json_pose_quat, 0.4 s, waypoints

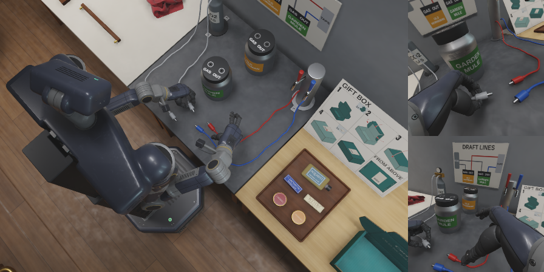R 371 -194 192, 21 58 -79, 97 -1 26, 96, tips 15 -12 123, 23 106 124, 6 106 125, -10 40 67, -21 39 60. L 370 22 48, 7 -34 -94, -98 13 -12, 11, tips 14 -33 124, 24 -59 126, 6 -59 125, -10 -41 57, -21 -40 52. Base. Camera 89 -535 1556, 14 26 -96, 71 -70 -8
{"right": {"position": [0.371, -0.194, 0.192], "rotation": [0.124, -0.643, -0.694, -0.300], "gripper": 0.096, "thumb": [0.015, -0.012, 0.123], "index": [0.023, 0.106, 0.124], "middle": [0.006, 0.106, 0.125], "ring": [-0.010, 0.040, 0.067], "little": [-0.021, 0.039, 0.060]}, "left": {"position": [0.370, 0.022, 0.048], "rotation": [0.085, 0.641, -0.747, 0.153], "gripper": 0.011, "thumb": [0.014, -0.033, 0.124], "index": [0.024, -0.059, 0.126], "middle": [0.006, -0.059, 0.125], "ring": [-0.010, -0.041, 0.057], "little": [-0.021, -0.040, 0.052]}, "base": [0.000, 0.000, 0.000]}

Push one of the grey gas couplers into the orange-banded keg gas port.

{"right": {"position": [0.371, -0.193, 0.192], "rotation": [0.123, -0.643, -0.694, -0.301], "little": [-0.022, 0.039, 0.060]}, "left": {"position": [0.370, 0.045, 0.147], "rotation": [-0.008, 0.554, -0.818, 0.154], "gripper": 0.000, "thumb": [0.018, -0.052, 0.118], "index": [0.022, -0.046, 0.121], "middle": [0.006, -0.051, 0.122], "ring": [-0.011, -0.042, 0.056], "little": [-0.022, -0.042, 0.051]}}
